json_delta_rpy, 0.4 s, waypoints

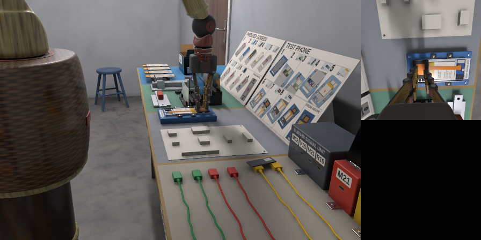R 575 230 855, 0 0 -100, -100 -6 0, 15. Camera 377 -912 1217, 10 93 -35, 99 -10 0

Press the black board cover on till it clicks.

{"arm": {"position": {"x": -1.3, "y": -2.0, "z": -17.5}, "rotation": {"roll": 0.1, "pitch": -0.1, "yaw": 0.0}}}
